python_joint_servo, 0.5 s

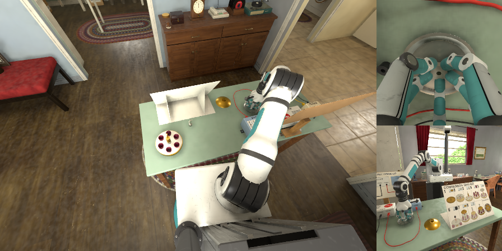R joints 33 63 66 0 52 5, 623 -371 26, 0 0 -100, 78 -62 0, 20, tips 0 -19 146, 16 -6 145, 10 14 146, -10 15 146, -17 -6 146. Torso joints 685. Base. Camera 12 176 837, 52 -6 -85, -12 -99 0
arm.servo_j([0.583, 1.093, 1.147, -0.001, 0.902, 0.088])
arm.gripper.move(0.020)
arm.move_thumb(0.000, -0.019, 0.146)
arm.move_index(0.016, -0.006, 0.145)
arm.move_middle(0.010, 0.014, 0.146)
arm.move_ring(-0.010, 0.015, 0.146)
arm.move_little(-0.017, -0.006, 0.146)
torso.move(0.685)
base.move(0.000, 0.000, 0.000)

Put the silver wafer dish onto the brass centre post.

arm.servo_j([0.486, 0.822, 1.512, -0.002, 0.806, 0.278])
arm.gripper.move(0.006)
arm.move_thumb(0.000, -0.004, 0.138)
arm.move_index(0.001, 0.000, 0.136)
arm.move_middle(-0.001, -0.002, 0.135)
arm.move_ring(0.000, -0.003, 0.134)
arm.move_little(0.002, 0.001, 0.134)
